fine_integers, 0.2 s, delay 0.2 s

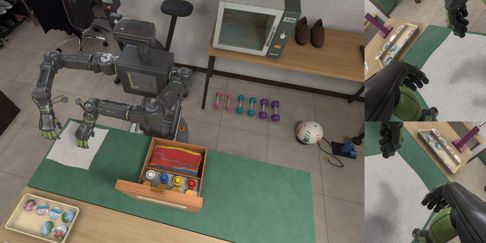R 451 -372 834, 1 -1 -100, 95 31 0, 48, tips 15 15 124, 21 78 125, 4 78 126, -13 78 121, -28 80 109. L 452 -200 837, 1 0 -100, -93 38 -1, 49, tips 15 -15 124, 21 -79 125, 4 -78 125, -13 -79 122, -27 -81 109. Base. Camera 861 398 1864, -53 -12 -84, -24 97 1
45060,-37237,83411,18381,25379,-14,4825,1501,1522,12418,2098,7847,12545,379,7848,12575,-1252,7829,12130,-2760,8048,10893,45179,-20047,83679,-17536,26032,-104,4856,1480,-1486,12395,2089,-7858,12536,369,-7824,12473,-1264,-7869,12160,-2746,-8065,10916,0,0,0

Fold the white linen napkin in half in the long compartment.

45070,-37242,80120,18371,25386,-9,4787,1515,1483,12414,2094,7854,12542,383,7856,12571,-1245,7821,12119,-2751,8060,10888,45256,-20084,80435,-17464,26089,-40,4843,1488,-1483,12397,2085,-7865,12534,373,-7832,12469,-1262,-7890,12163,-2741,-8085,10913,-6,20,1
